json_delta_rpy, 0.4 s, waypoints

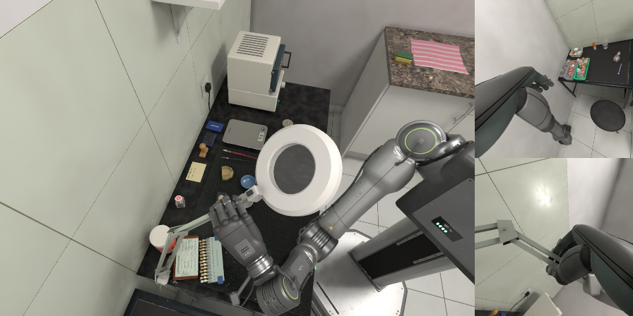R 645 -396 424, -15 -91 -40, 31 -42 85, 1, tips 18 41 146, 24 64 147, 5 57 145, -15 64 145, -33 67 130. L 450 409 623, 0 0 -100, -100 0 0, 114, tips 18 13 147, 25 -124 148, 5 -124 149, -15 -125 145, -33 -123 122. Camera 734 -150 1060, -28 -48 -83, -87 50 0

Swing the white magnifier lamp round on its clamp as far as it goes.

{"right": {"position": {"x": 9.5, "y": 41.5, "z": 5.4}, "rotation": {"roll": -0.1, "pitch": -0.6, "yaw": -9.8}, "grip": 0.00, "thumb": {"thumb_x": 2.9, "thumb_y": 29.2, "thumb_z": -12.1}, "index": {"index_x": -0.3, "index_y": -10.3, "index_z": -4.3}, "middle": {"middle_x": 0.0, "middle_y": 0.2, "middle_z": 0.2}, "ring": {"ring_x": 0.0, "ring_y": -0.1, "ring_z": 0.0}, "little": {"little_x": 1.1, "little_y": -1.1, "little_z": 0.0}}, "left": {"position": {"x": 0.6, "y": -1.4, "z": 0.1}, "rotation": {"roll": -0.1, "pitch": -0.1, "yaw": 0.0}}}
